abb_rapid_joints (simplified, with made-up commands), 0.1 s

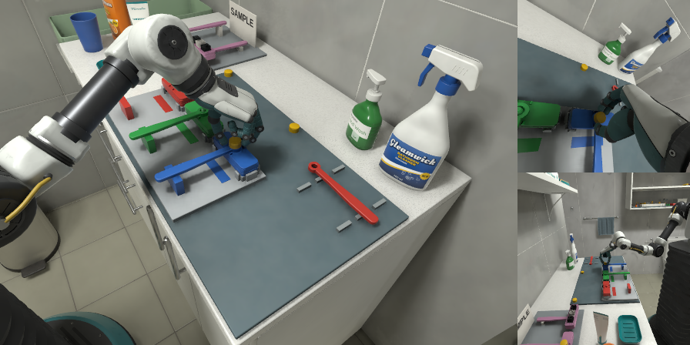R joints 31 -1 82 -26 -86 41, 571 -292 84, 0 1 -100, 71 -70 -1, 24, tips 15 27 124, 24 66 126, 6 67 125, -9 40 66, -22 39 59. Torso joints 449. Base. Camera 189 -593 485, 59 37 -71, 57 -82 4
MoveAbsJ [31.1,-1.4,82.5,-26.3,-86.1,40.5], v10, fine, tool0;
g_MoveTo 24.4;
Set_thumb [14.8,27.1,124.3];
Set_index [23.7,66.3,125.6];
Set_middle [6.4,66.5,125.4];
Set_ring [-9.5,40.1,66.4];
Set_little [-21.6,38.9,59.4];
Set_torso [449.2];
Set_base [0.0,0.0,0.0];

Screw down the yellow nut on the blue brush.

MoveAbsJ [30.8,-1.5,82.1,-26.6,-85.3,40.9], v30, fine, tool0;
g_MoveTo 23.1;
Set_thumb [15.3,27.9,123.6];
Set_index [23.6,63.5,125.5];
Set_middle [6.3,65.4,125.2];
Set_ring [-9.5,40.1,65.4];
Set_little [-21.5,38.9,59.5];
Set_base [0.0,-0.1,0.0];
